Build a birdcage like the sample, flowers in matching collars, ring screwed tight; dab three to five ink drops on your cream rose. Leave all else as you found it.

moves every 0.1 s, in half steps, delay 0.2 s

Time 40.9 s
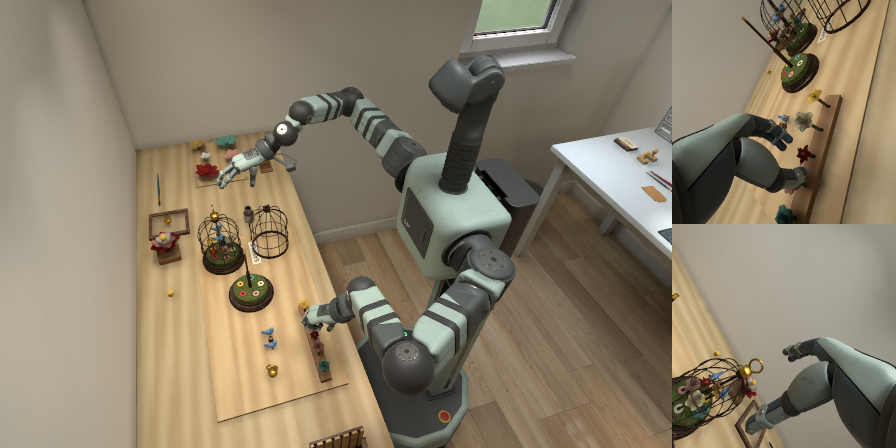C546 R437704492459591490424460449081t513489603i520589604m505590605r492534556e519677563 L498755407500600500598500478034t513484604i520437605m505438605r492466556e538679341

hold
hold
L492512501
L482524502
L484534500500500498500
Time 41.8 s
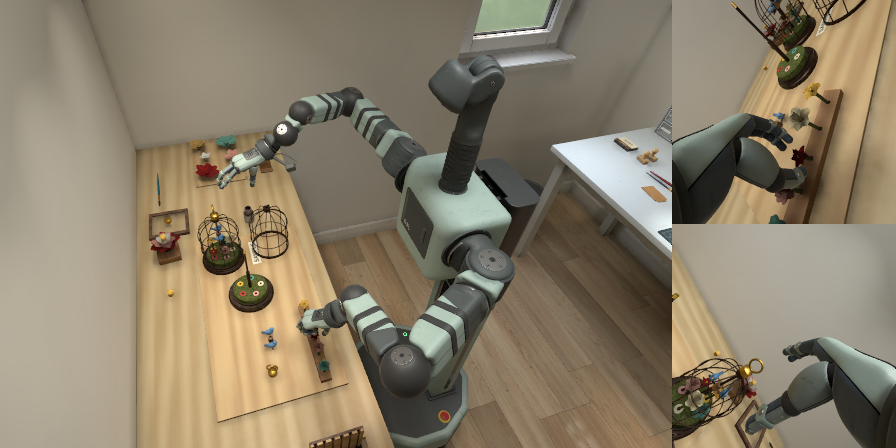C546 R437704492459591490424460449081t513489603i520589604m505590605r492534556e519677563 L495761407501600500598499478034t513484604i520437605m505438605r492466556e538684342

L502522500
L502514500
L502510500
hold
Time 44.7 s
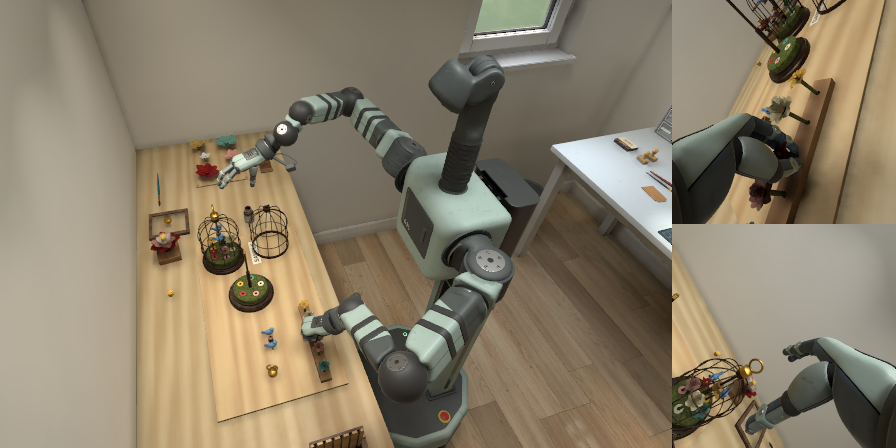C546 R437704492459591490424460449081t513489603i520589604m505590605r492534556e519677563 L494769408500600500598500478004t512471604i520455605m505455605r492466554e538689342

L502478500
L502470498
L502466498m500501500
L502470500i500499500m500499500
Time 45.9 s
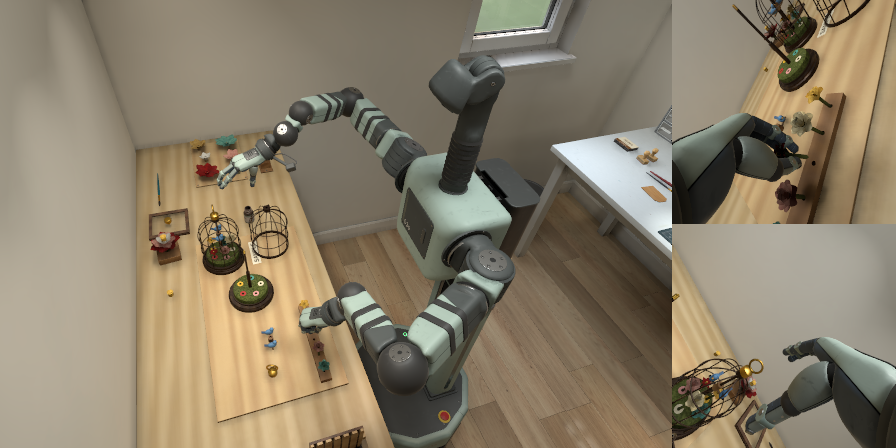C546 R437704492459591490424460449081t513489603i520589604m505590605r492534556e519677563 L492759408500600500598500478003t513470605i520454605m505454605r492466554e536682343

L423480533500504500500e465494542
L421482537500504500500e464498548
L422484543500508502500
L426488547500510502500
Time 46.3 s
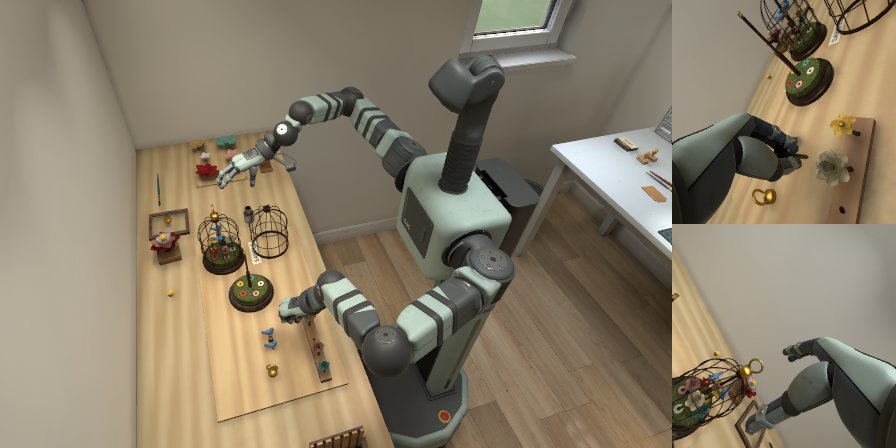C546 R437704492459591490424460449081t513489603i520589604m505590605r492534556e519677563 L478756415501600500597499476003t513470605i520454605m505454605r492466554e530680350

L425490549500512502500
L425490551500514500500
L427492551500516500500
L427492551502518502500
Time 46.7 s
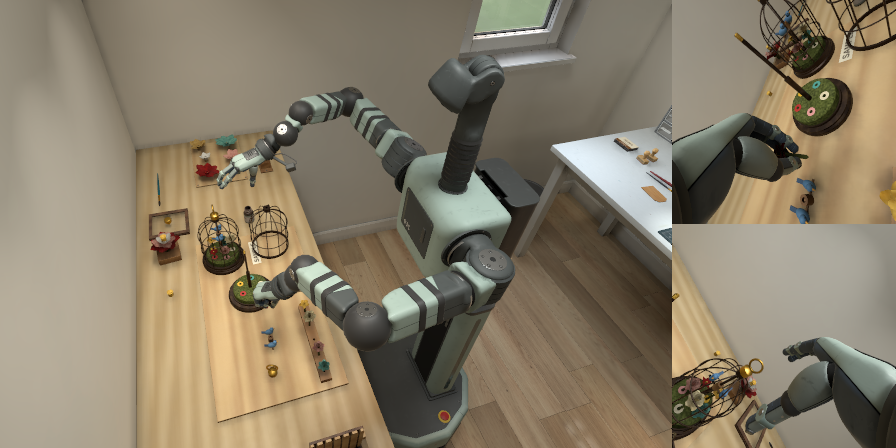C546 R437704492459591490424460449081t513489603i520589604m505590605r492534556e519677563 L460753425500600499595499469003t513470605i520454605m505454605r492466554e522680362

L432496546502518502500
L441500541500516500500
L464512530500512500500
L485520520
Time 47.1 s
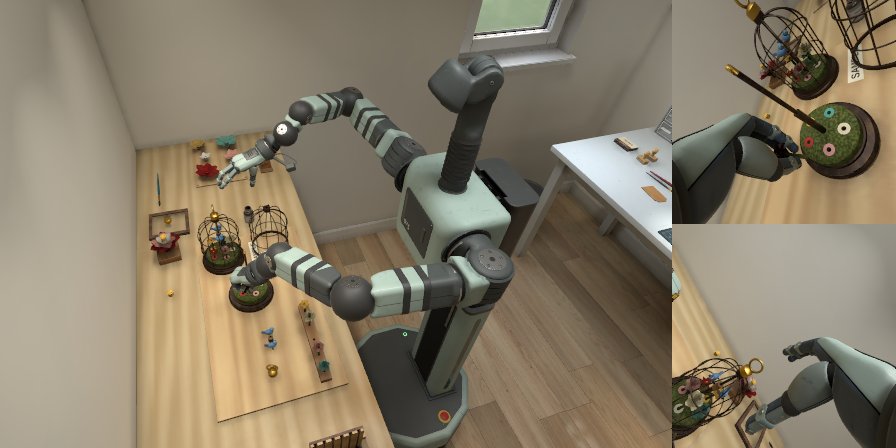C546 R437704492459591490424460449081t513489603i520589604m505590605r492534556e519677563 L445752436501600500590499456003t513470605i520454605m505454605r492466554e516680378

L499520508502502502500
L504514502
L504506499
hold
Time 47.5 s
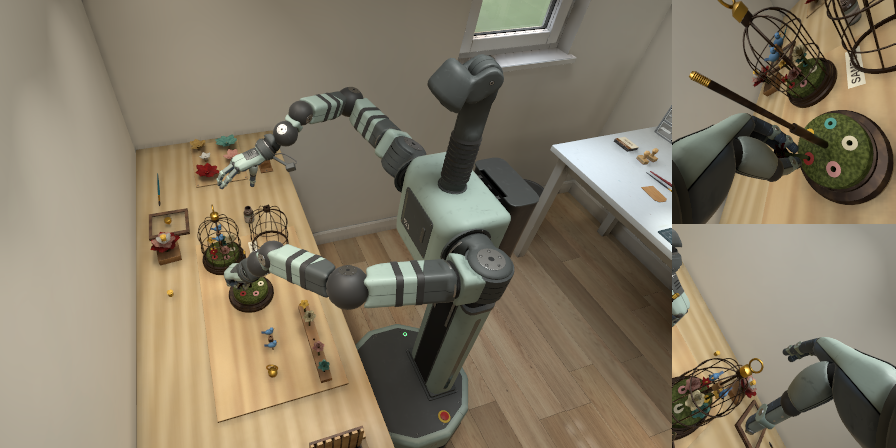C546 R437704492459591490424460449081t513489603i520589604m505590605r492534556e519677563 L441756441500600500588500452003t513470605i520454605m505454605r492466554e514684387

hold
L500502498
L497506496
L495508495
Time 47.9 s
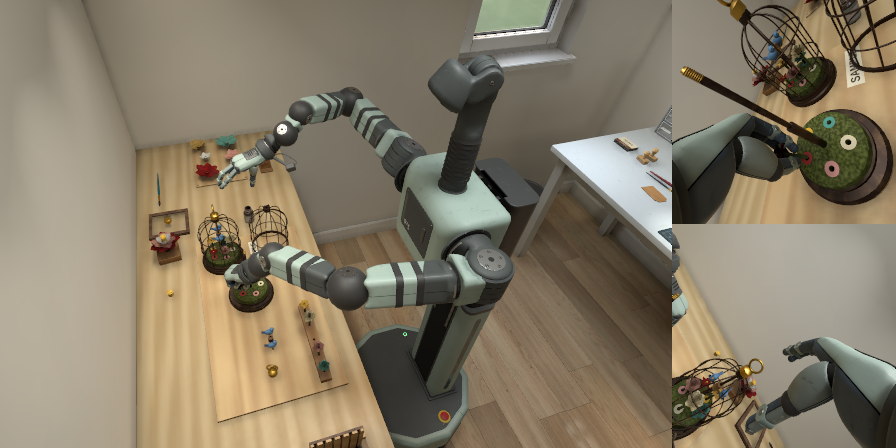C546 R437704492459591490424460449081t513489603i520589604m505590605r492534556e519677563 L441757441500600500588500452003t513470605i520454605m505454605r492466554e514684387

L497508496
L498508498
L498506498
L500504498
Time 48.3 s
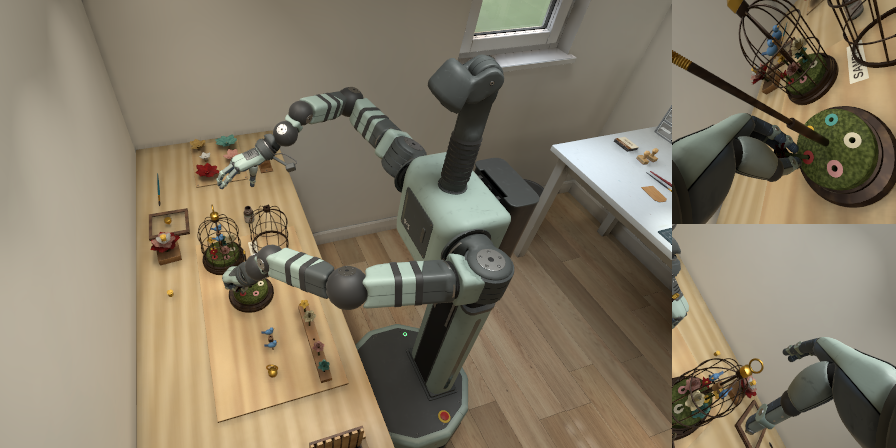C546 R437704492459591490424460449081t513489603i520589604m505590605r492534556e519677563 L439759440500600500588500452003t513470605i520454605m505454605r492466554e514686389

L504504499
hold
hold
hold
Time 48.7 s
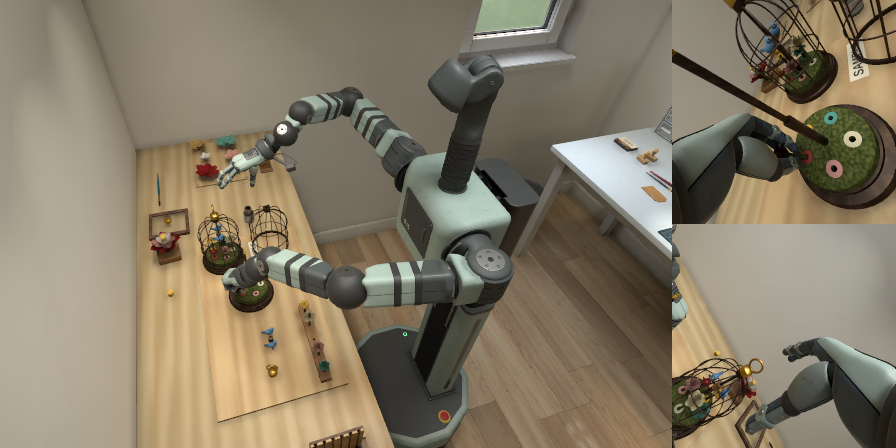C546 R437704492459591490424460449081t513489603i520589604m505590605r492534556e519677563 L439760440500600500588500452003t513470605i520454605m505454605r492466554e514687390

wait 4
L506498499e498508504
L508500501e500510502
L510506503
L512508503498500500500
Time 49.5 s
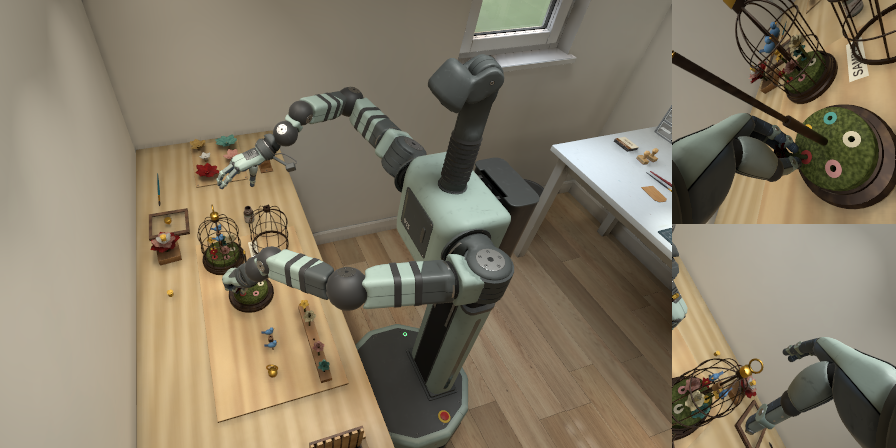C546 R437704492459591490424460449081t513489603i520589604m505590605r492534556e519677563 L439760441500600500588500452003t513470605i520454605m505454605r492466554e514687389

L510508501
L508508501i500502500m500502500
hold
hold
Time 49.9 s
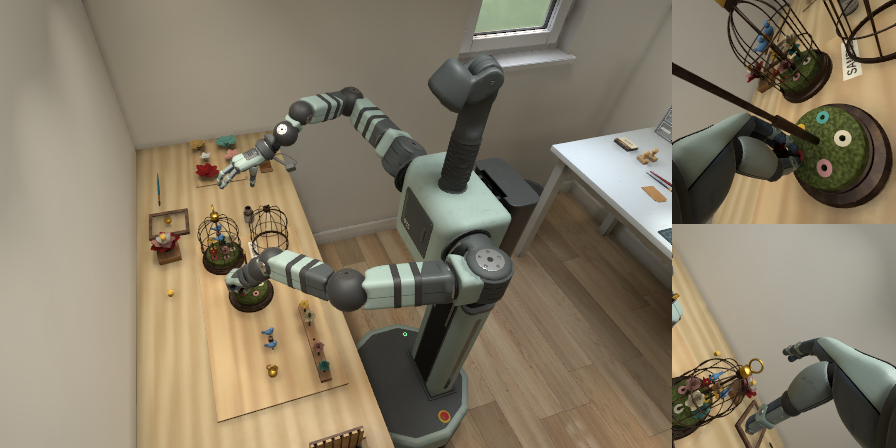C546 R437704492459591490424460449081t513489603i520589604m505590605r492534556e519677563 L441762441500600499588499452003t513470605i520454605m505454605r492466554e514689389

hold
hold
Li499500500m500501500
Lt500501500i500499500m500499500
hold
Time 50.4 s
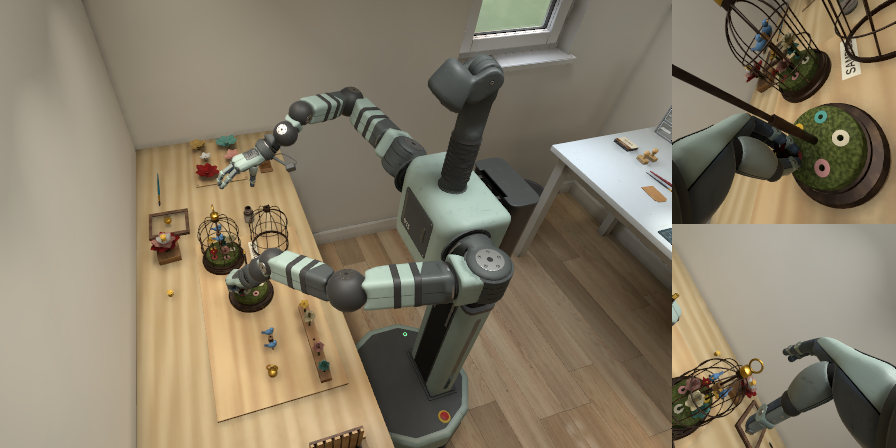C546 R437704492459591490424460449081t513489603i520589604m505590605r492534556e519677563 L441763441500600499588499452003t513470605i520456605m505454605r492466554e514689389

Lt500501500i500499500m500498500
Lt500502500i500498500
Lt500503500i500496500m500496500
Lt500506500i500491500m500493500
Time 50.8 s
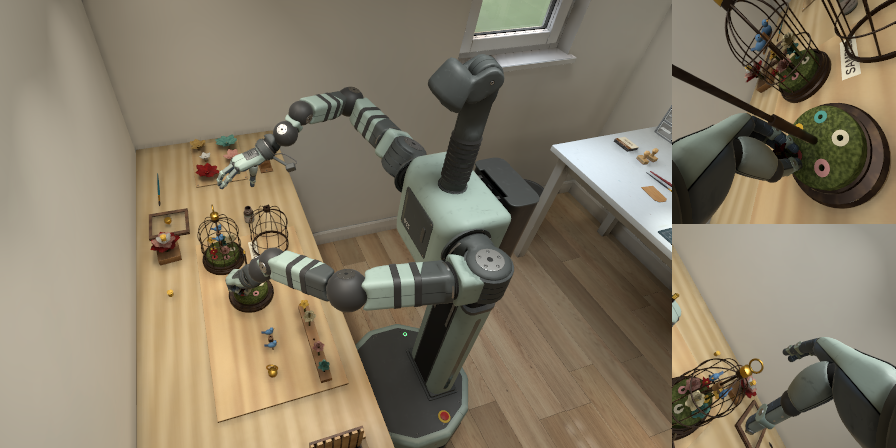C546 R437704492459591490424460449081t513489603i520589604m505590605r492534556e519677563 L441763441500600499588499452005t512471605i520455605m505453605r492466554e514689389

Lt500509500i500489500m500490500r500500501
Lt500509500i500489500m500490500
Lt500505500r500500501
Lr500500501
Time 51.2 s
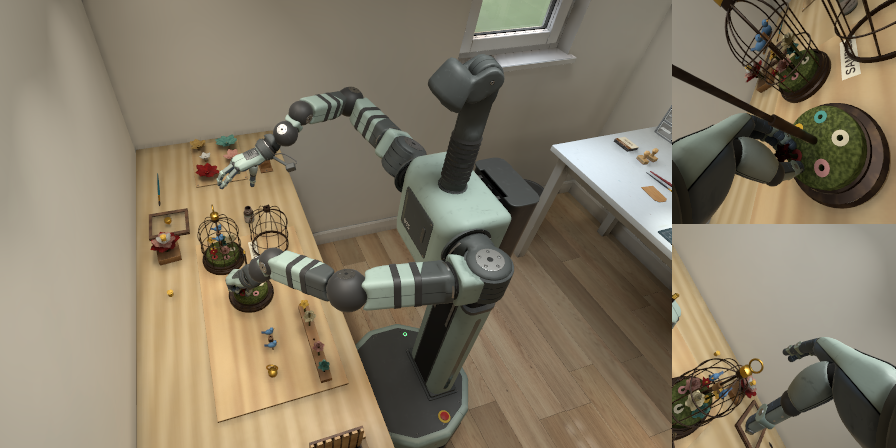C546 R437704492459591490424460449081t513489603i520589604m505590605r492534556e519677563 L441763441500600499588499452018t512477605i520446605m505446605r492466554e514689389

hold
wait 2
L502492498
L502486498
L502476498
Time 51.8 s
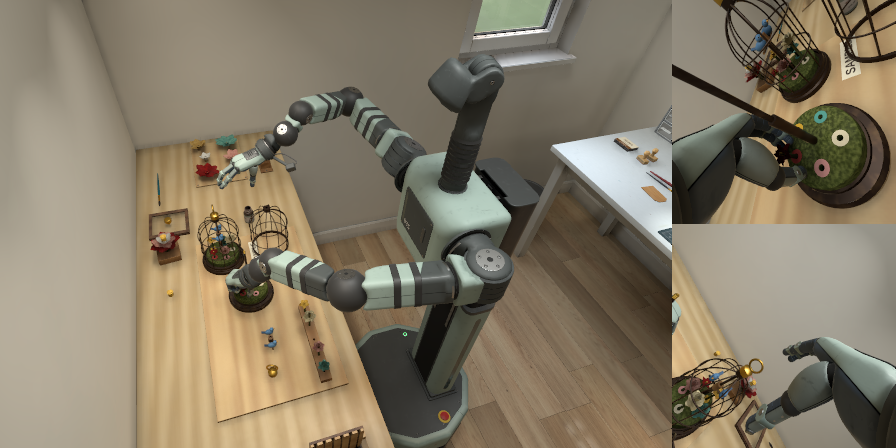C546 R437704492459591490424460449081t513489603i520589604m505590605r492534556e519677563 L441763441500600499588499452030t512482605i520440605m505439605r492466555e514689389

L507468495502500502500t500501500i500499500m500499500
L518464482503500510500t500503500i500497500m500497500
L535468462503500521500
L554478442506500531500
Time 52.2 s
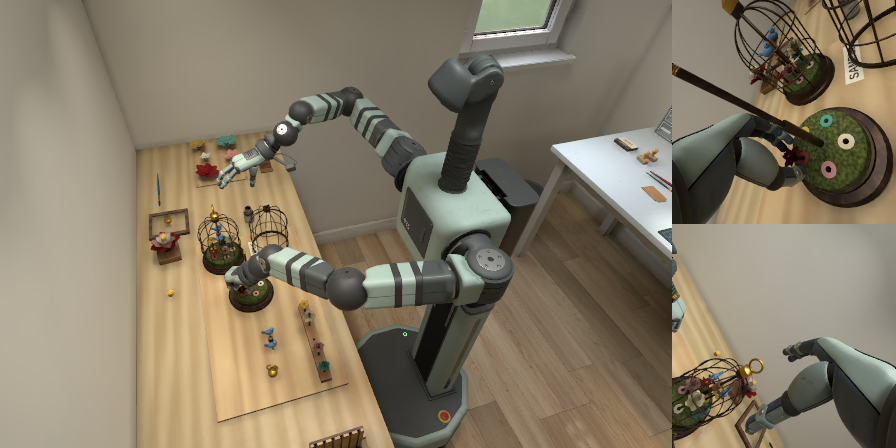C546 R437704492459591490424460449081t513489603i520589604m505590605r492534556e519677563 L441758441500600500588500452031t512482605i520439605m505439605r492466555e514686388

L569490430508500535500e551512367
L579494429506500531500e561520381
L585496434505502525500
L586494442502502516500
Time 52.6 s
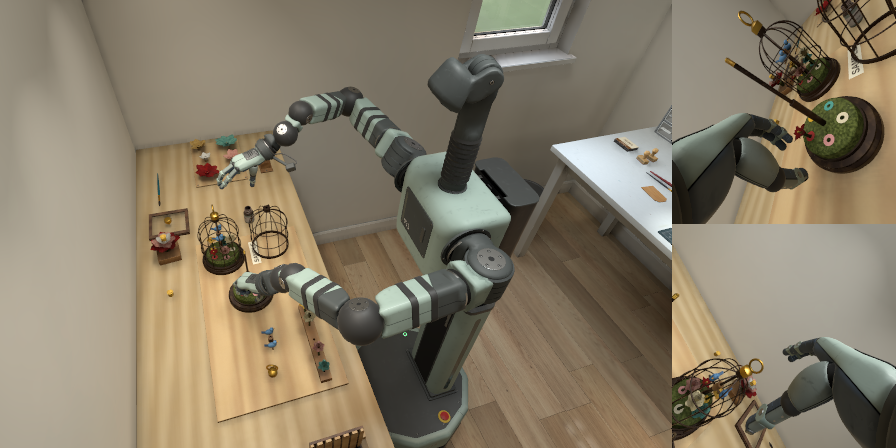C546 R437704492459591490424460449081t513489603i520589604m505590605r492534556e519677563 L450754430479598503586520453036t512485605i520437605m505437605r492466555e521684363

L587492446499502506500
L587492446497504496500
L587492446496504487500
L585492446495504479500
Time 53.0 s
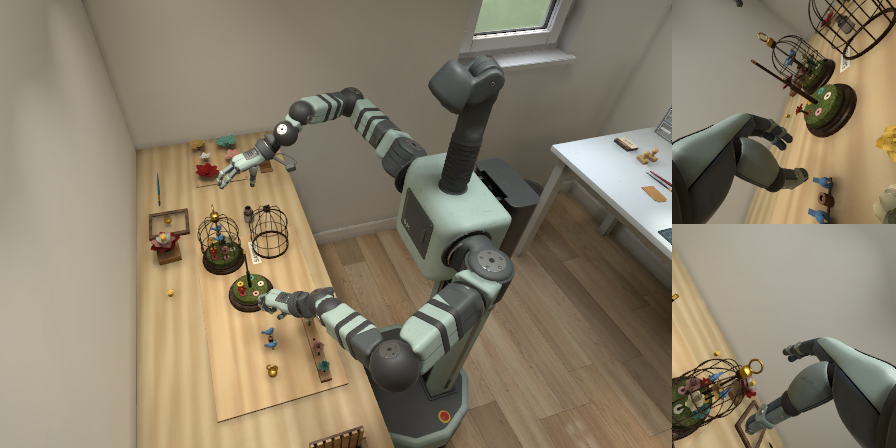C546 R437704492459591490424460449081t513489603i520589604m505590605r492534556e520677563 L468753417467594505582532453036t512485605i520437605m505437605r492466555e535685344

L583492446494506471500e555466464
L581494448494506467500e550464472
L576494453496504469500e543468479
L557496465497502475500
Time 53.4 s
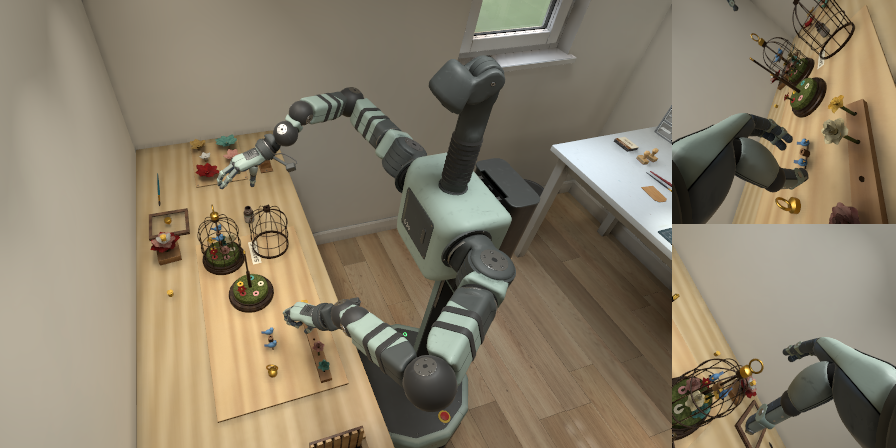C546 R437704492459591490424460449081t513489603i520589604m505590605r492534556e519677563 L486751405481598502584518449036t512485605i520437605m505437605r492466555e548678334

L537496476498502484500
L518498486497502492500
hold
L502500500
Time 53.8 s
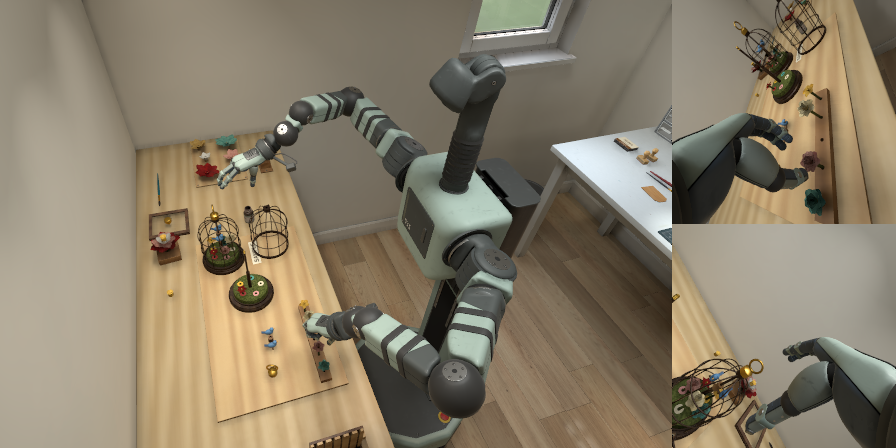C546 R437704492459591490424460449081t513489603i520589604m505590605r492534556e519677563 L499750397498600500585502447036t512485605i520437605m505437605r492466555e556673330

hold
hold
L502498500
hold
L500498502
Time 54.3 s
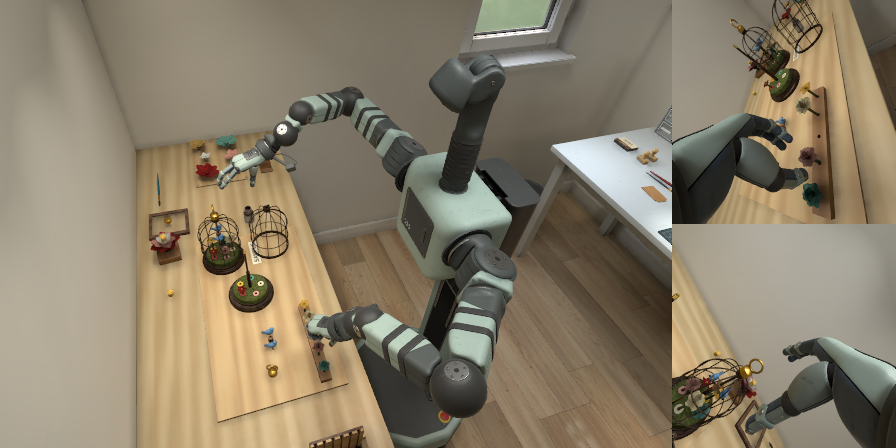C546 R437704492459591490424460449081t513489603i520589604m505590605r492534556e519677563 L500750396500600499584500446036t512485605i520437605m505437605r492466555e557673330

hold
hold
hold
L498516500
L492534501502500500500
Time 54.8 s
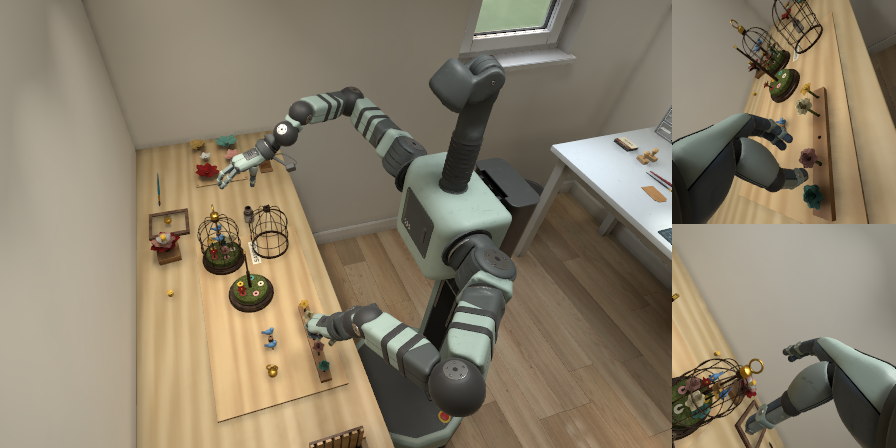C546 R437704492459591490424460449081t513489603i520589604m505590605r492534556e519677563 L500750397500600499584500446036t512485605i520437605m505437605r492466555e556673330

L492546501
L494550499
L498546500
L502540498
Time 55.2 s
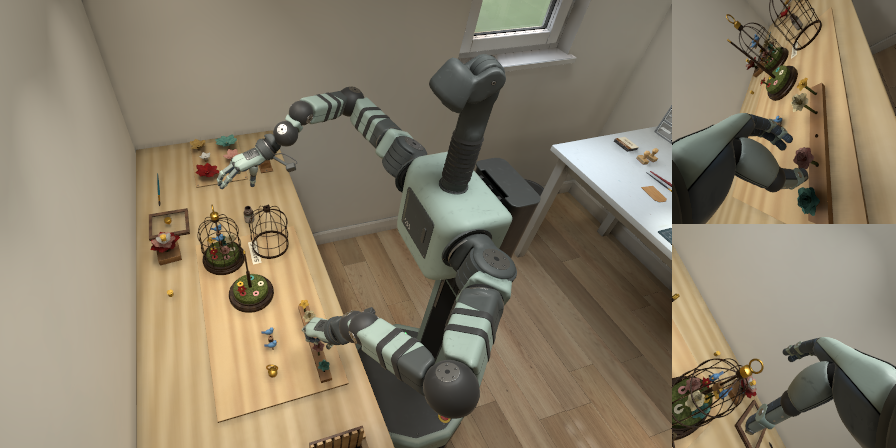C546 R437704492459591490424460449081t513489603i520589604m505590605r492534556e520677563 L498757397500600500584500446036t512485605i520437605m505437605r492466555e554676331

L502532498
L502526498
L502520498
L502512498
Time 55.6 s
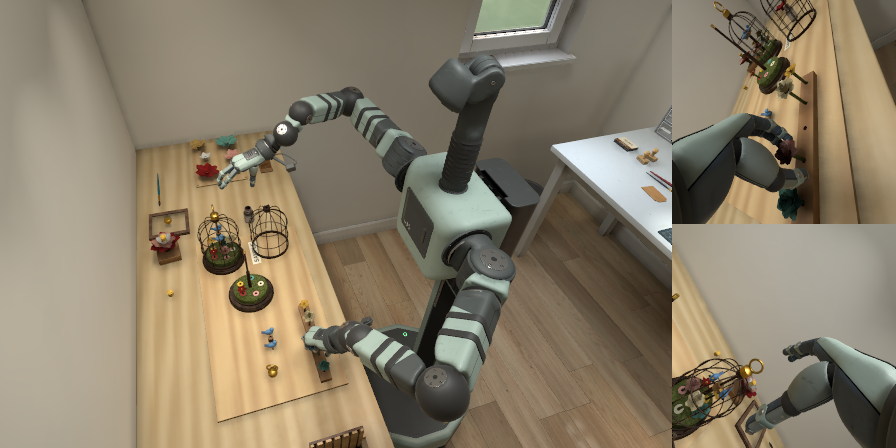C546 R437704492459591490424460449081t513489603i520589604m505590605r492534556e520677563 L497766397500600500584500446036t512485605i520437605m505437605r492466555e552682331

hold
L502500500
L502500500t500497500i500502500m500502500
Lt500493500i500505500m500505500
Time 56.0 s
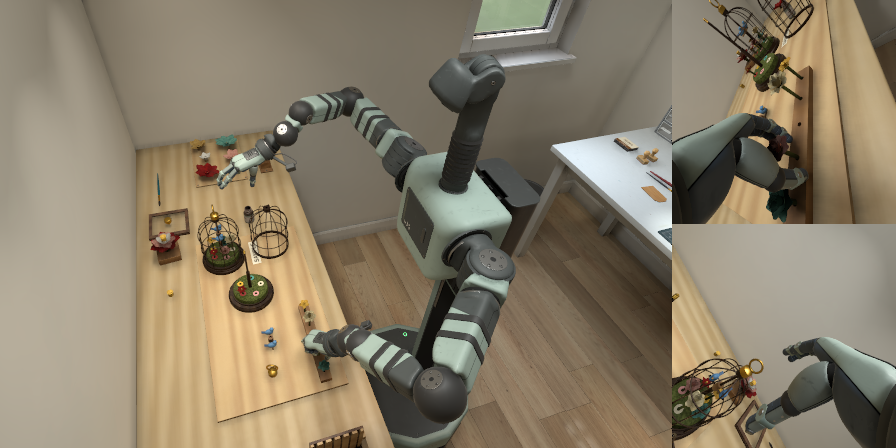C546 R437704492459591490424460449081t513489603i520589604m505590605r492534556e520677563 L497769396500600500584500446036t512485605i520437605m505437605r492466555e552684332

Lm500505500
Lt500494500i500505500m500505500
Lt500495500i500505500m500505500
Lt500495500i500505500m500505500
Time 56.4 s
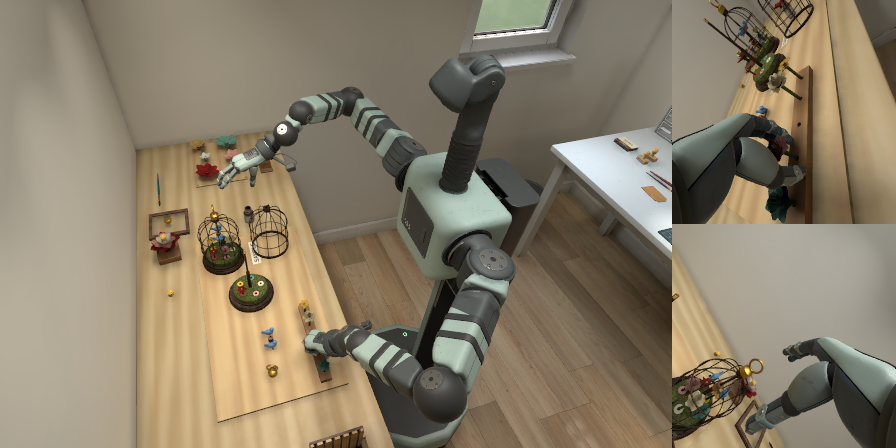C546 R437704492459591490424460449081t513489603i520589604m505590605r492534556e520677563 L497769397500600500584500446027t512480605i520441605m505441605r492466555e551684332

Lt500495500i500505500m500506500
Lt500495500i500505500m500506500
Lt500495500i500505500m500506500
Lt500496500i500505500
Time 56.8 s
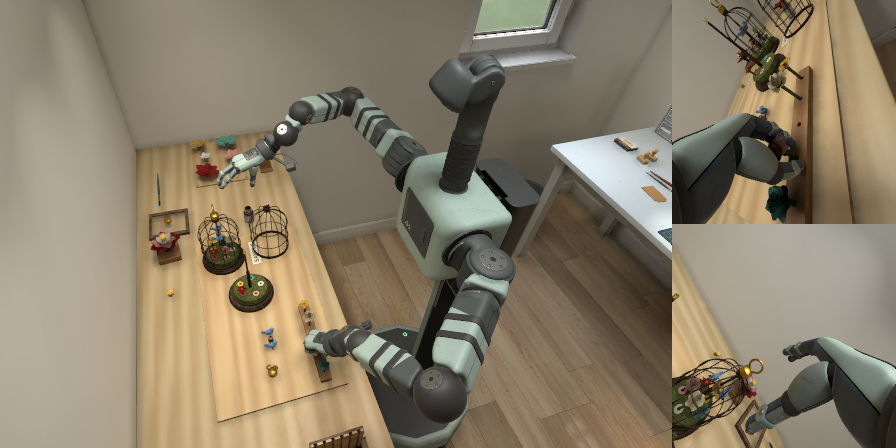C546 R437704492459591490424460449081t513489603i520589604m505590605r492534556e519677563 L497769397500600500584500446015t512474605i520446605m505447606r492466555e551684332

Lt500498499i500501499m500501499
Lt500498500i500501500m500501500
Lt500499500i500501500m500501500
hold
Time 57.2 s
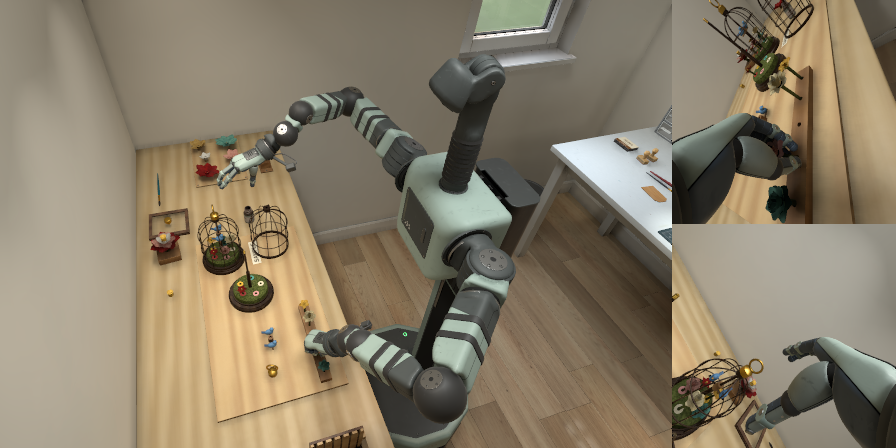C546 R437704492459591490424460449081t513489603i520589604m505590605r492534556e519677563 L497769397500600500584500446004t513469605i520452605m505452605r492466555e551684332

hold
hold
L502498498
L502496498e502504496
L502492498
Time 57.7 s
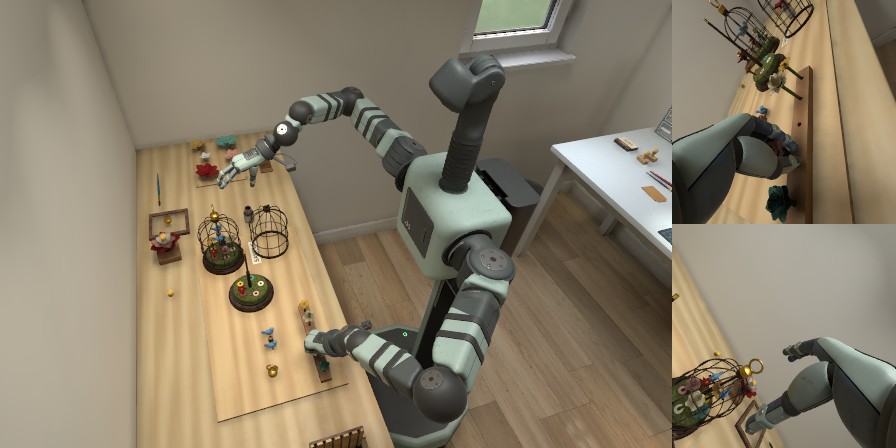C546 R437704492459591490424460449081t513489603i520589604m505590605r492534556e520677563 L497769397500600500584500446003t512468605i520452605m505453605r492466555e552684332

L502486498
L502480498
L502474500
L502466500t500499499
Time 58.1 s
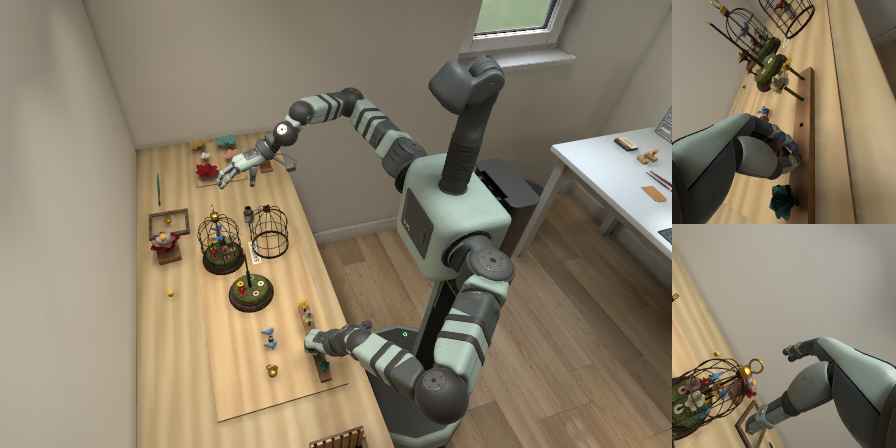C546 R437704492459591490424460449081t513489603i520589604m505590605r492534556e519677563 L497767396500600500584500446003t513468605i520453605m505453605r492466555e552683331

L502468498500500498500
L502474498
L502484500
hold
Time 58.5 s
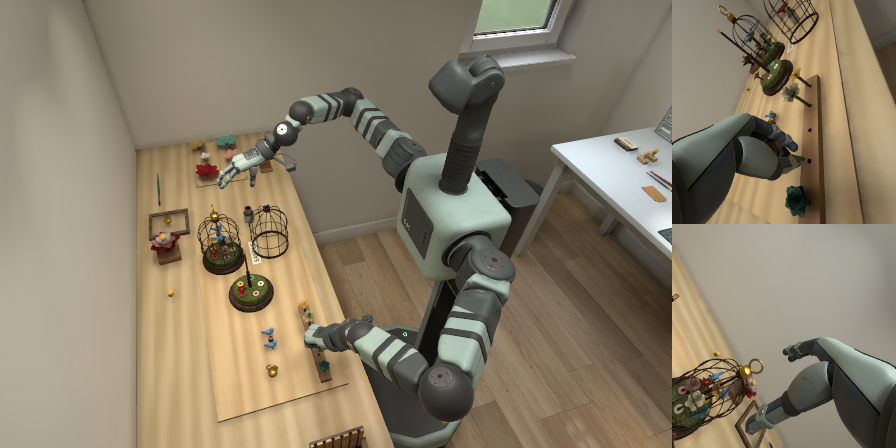C546 R437704492459591490424460449081t513489603i520589604m505590605r492534556e519677563 L497761396500600500584500446003t513468604i520453605m505453605r492466555e553679331

hold
Lt500500501
L502500500
L493498507500496500500
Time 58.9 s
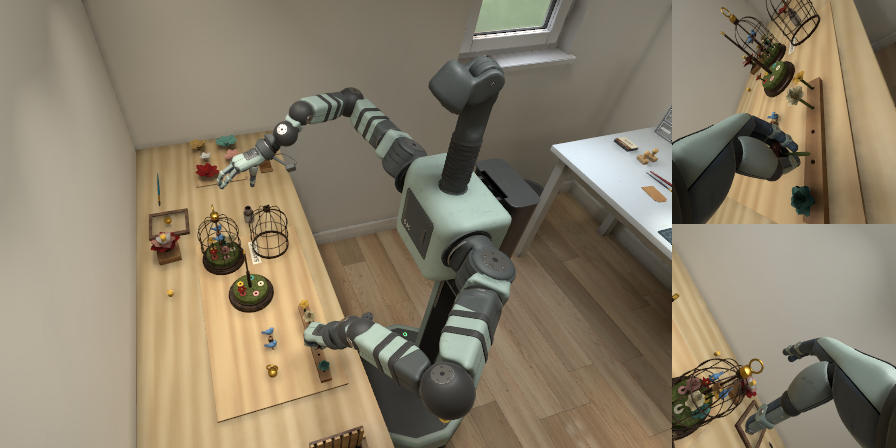C546 R437704492459591490424460449081t513489603i520589604m505590605r492534556e519677563 L497759396501600500584500446002t513468604i520453605m505453605r492466555e553678331

L482496518500492500500
L464492534500484502500
L448490548500478502500e430496548
L440488559500476500500e420498563
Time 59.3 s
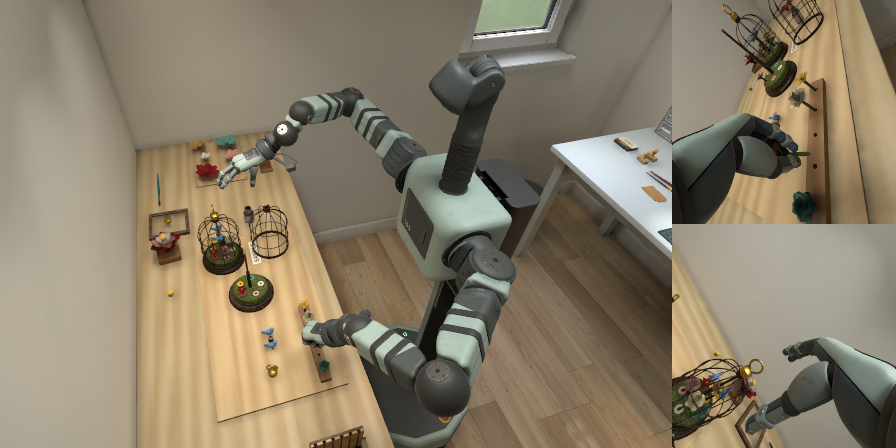C546 R437704492459591490424460449081t513489603i520589604m505590605r492534556e519677563 L495759398501600500586500449002t512468605i520453605m505453605r492466555e550677333

L436488561500474500500
L436488561500472500500
L436486561500472500500
L436488561500474500500
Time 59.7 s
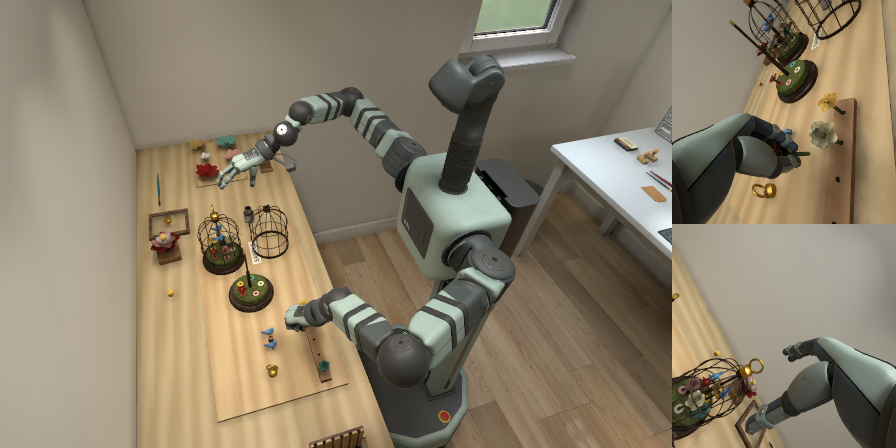C546 R437704492459591490424460449081t513489603i520589604m505590605r492534556e519677563 L483757410500600500594500465002t512468605i520453605m505453605r492466555e534676345

L436488561500474502500
L436488561500472500500e456508595
L438488561500472500500e462516598
L441492555500474500500
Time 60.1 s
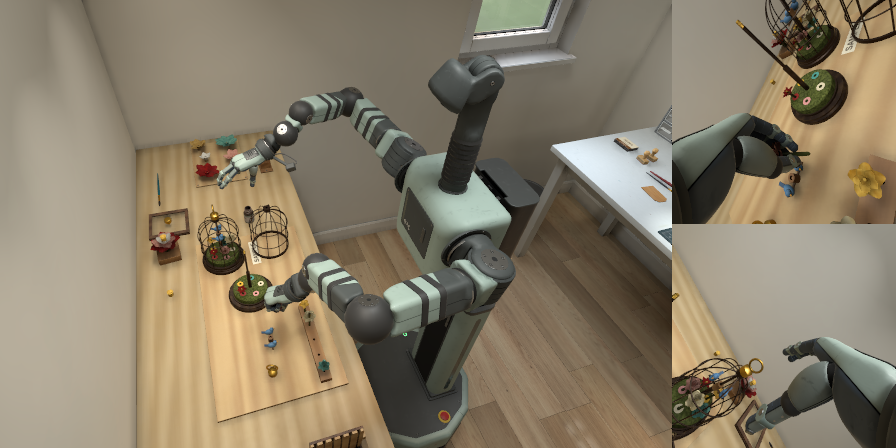C546 R437704492459591490424460449081t513489603i520589604m505590605r492534556e519677563 L468755424500600500599500484002t512468605i520453605m505453605r492466555e521674365

L447498550500478502500
L464508534500486502500
L481518520
L493520509500498502500
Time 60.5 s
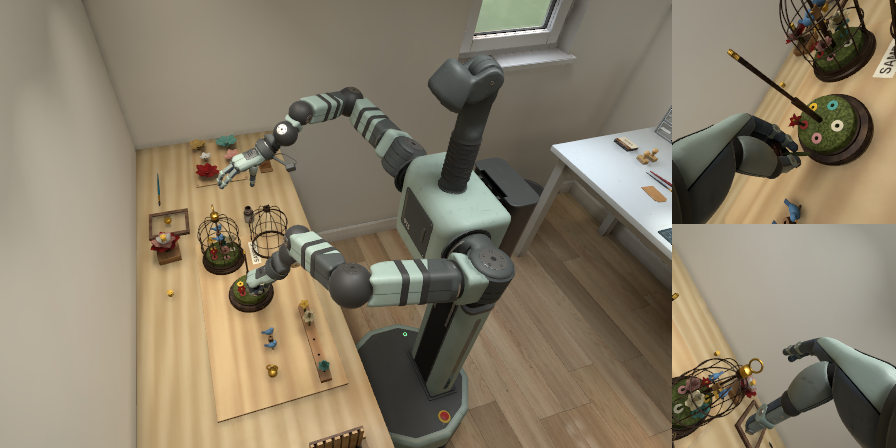C546 R437704492459591490424460449081t513489603i520589604m505590605r492534556e519677563 L454753436500600501600500504002t512468605i520453605m505453605r492466555e514677386

L498514504
L500506500
L502502498500500500500
hold
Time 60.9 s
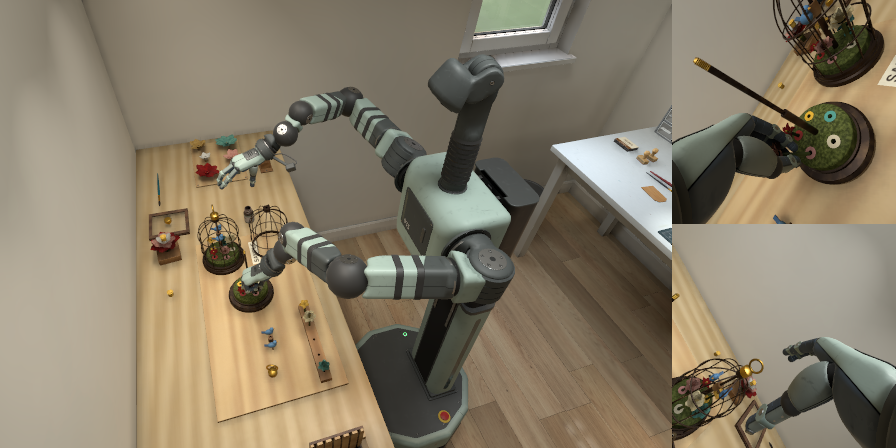C546 R437704492459591490424460449081t513489603i520589604m505590605r492534556e519677562 L451757440500600500600500507002t512468605i520453605m505453605r492466555e513680392

hold
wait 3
L504498497
hold
hold
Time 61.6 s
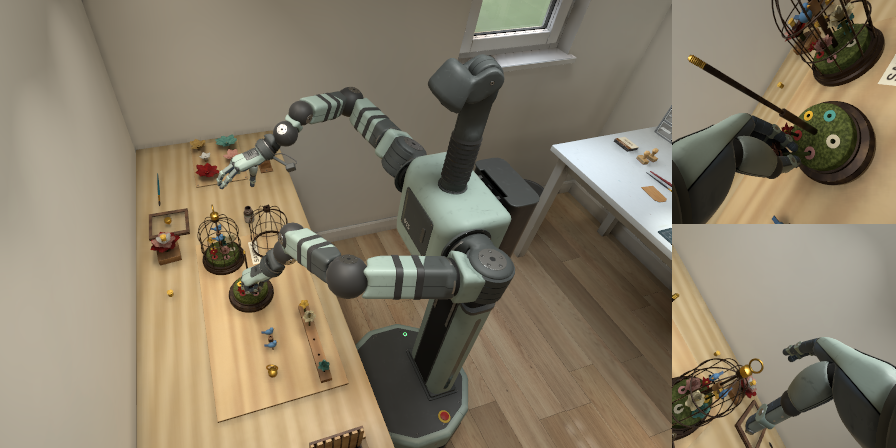C546 R437704492459591490424460449081t513489603i520589604m505590605r492534556e519677563 L451757440500600500600500507002t512468605i520453605m505453605r492466555e513680392

L502498498
hold
L500498498
L498500500
L498502500
L498504498
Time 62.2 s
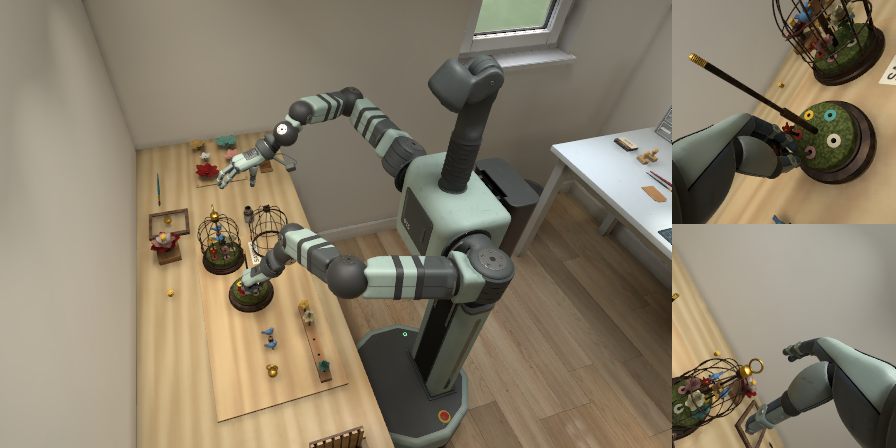C546 R437704492459591490424460449081t513489603i520589604m505590605r492534556e519677563 L451757439500600500600500507002t512468605i520453605m505453605r492466555e513680391

L499504496
L500504496
L500504496
L502504498
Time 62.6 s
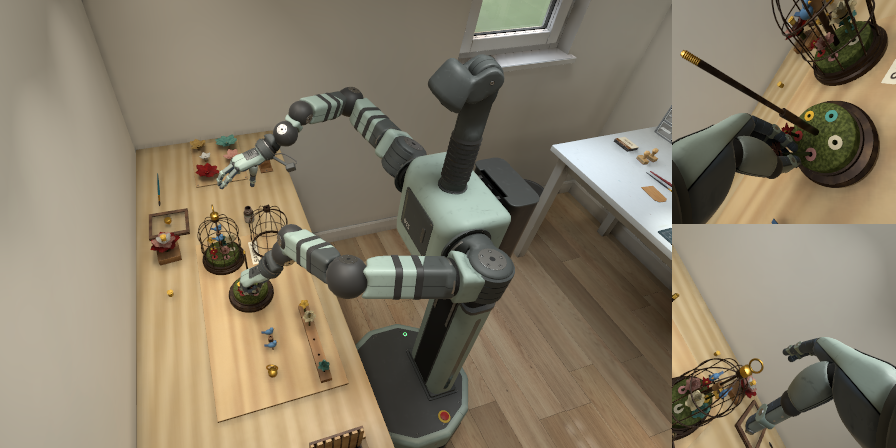C546 R437704492459591490424460449081t513489603i520589604m505590605r492534556e519677563 L450758439500600500600500507002t512468605i520453605m505453605r492466555e513681392

hold
hold
hold
L502498500
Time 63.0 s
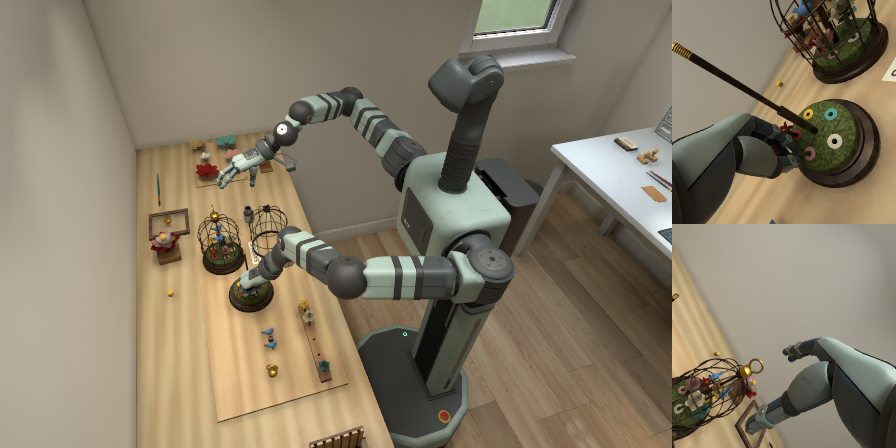C546 R437704492459591490424460449081t513489603i520589604m505590605r492534556e519677563 L450759439500600500600500507002t512468605i520453605m505453605r492466555e513682392

L502500500
L504500500
L504500502
L503500504
L503502504
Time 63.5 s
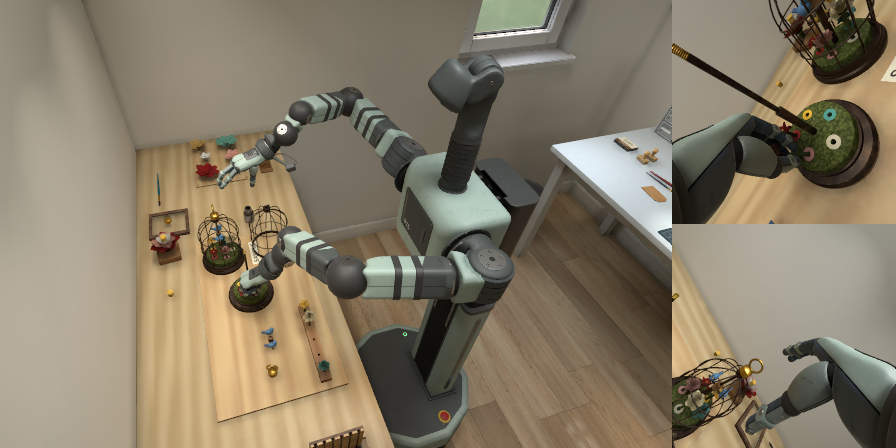C546 R437704492459591490424460449081t513489603i520589604m505590605r492534556e519677563 L450760439500600500600500507002t512468605i520453605m505453605r492466555e513682392

L504502502
L504500502
L504500502
hold
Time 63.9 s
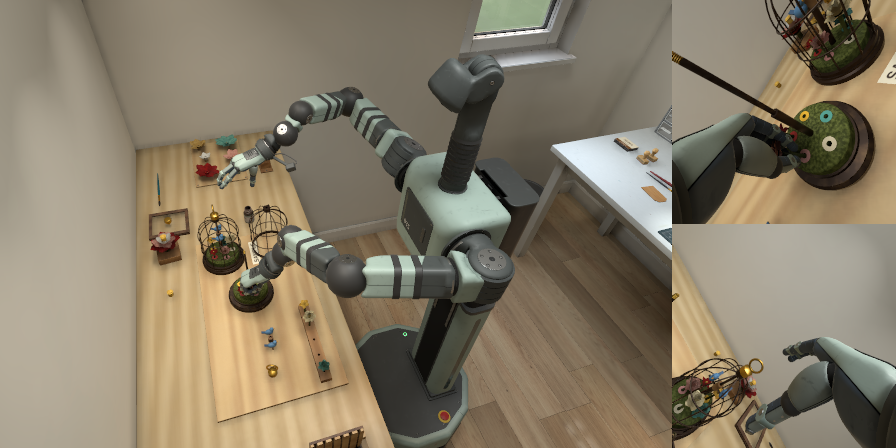C546 R437704492459591490424460449081t513489603i520589604m505590605r492534556e519677563 L450760441500600500600500507002t512468605i520453605m505453605r492466555e513682394

hold
hold
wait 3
L502500500
L504502500
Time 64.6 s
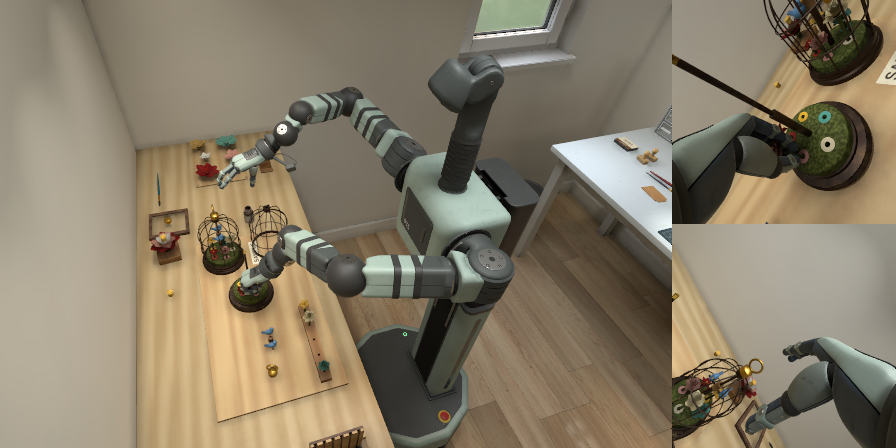C546 R437704492459591490424460449081t513489603i520589604m505590605r492534556e519677563 L450761441500600500600500507002t512468605i520453605m505453605r492466555e513683394

L504504502
L504506502
L504504502
L504502502
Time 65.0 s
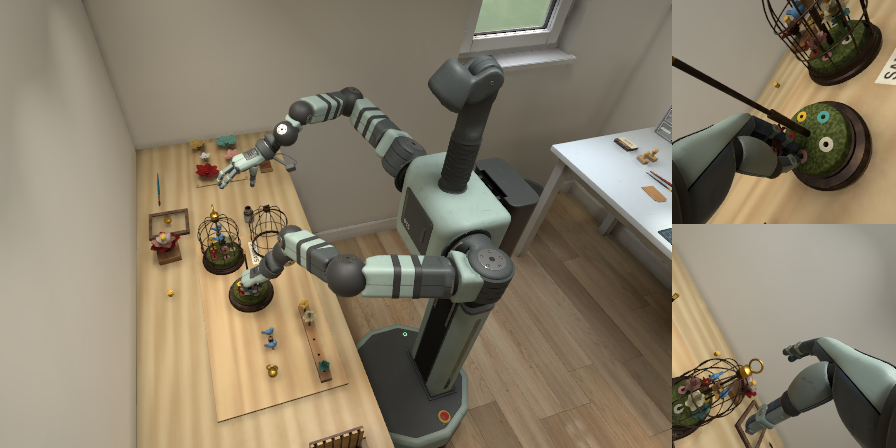C546 R437704492459591490424460449081t513489603i520589604m505590605r492534556e519677563 L450761441500600500600500507002t512468605i520453605m505453605r492466555e513683394

hold
Li499501500
hold
hold
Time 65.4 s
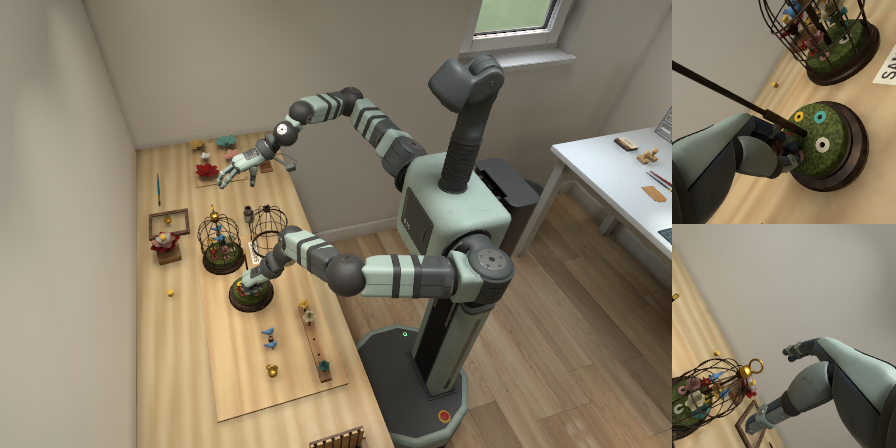C546 R437704492459591490424460449081t513489603i520589604m505590605r492534556e519677563 L450762442500600500600500507002t513468605i520453605m505453605r492466555e513684395

Lt500500499i500501500
hold
hold
hold
